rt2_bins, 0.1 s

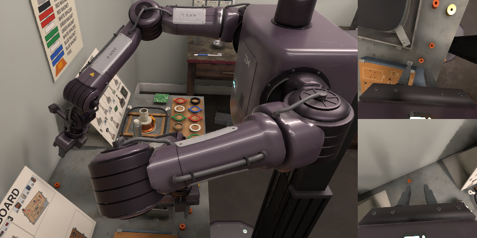R 655 -112 170, 45 -20 -87, -40 -92 1, 34. L 278 81 86, 0 0 -100, -100 -8 1, 34. Base. Camera 301 567 834, -3 -79 -61, -100 2 2

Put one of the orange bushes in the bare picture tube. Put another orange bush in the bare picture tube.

0 141 133 112 127 121 152 176 125 128 122 129 129 122 175 128 128 128
